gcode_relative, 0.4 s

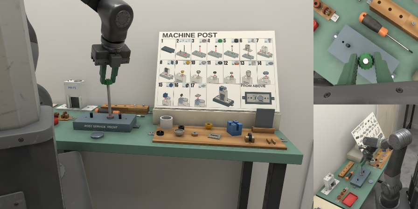R 265 -248 170, 46 7 -88, 14 -99 0, 26. Camera -490 -96 303, 88 -39 -28, -40 -91 -1

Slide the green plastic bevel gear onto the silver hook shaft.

G91 G1 X0.2 Y-0.2 Z-22.9 A0.0 B0.0 C0.0 S16.2
